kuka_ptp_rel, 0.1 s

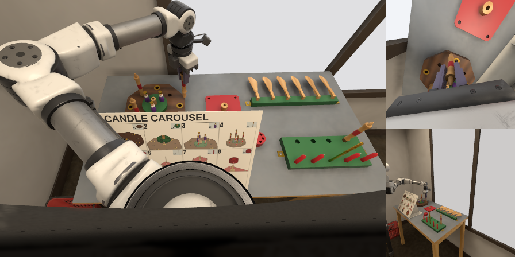R joints -53 101 97 103 81 81 5, 745 16 147, 1 0 -100, -81 -59 -1, 19. Torso joints 658. Base. Head -2 60. Camera 237 -2 653, 50 -2 -87, -3 -100 0

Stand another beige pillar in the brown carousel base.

PTP_REL {A1 -0.79, A2 -0.32, A3 0.25, A4 -1.66, A5 0.10, A6 0.03, A7 2.44}
GRIP(0.0)
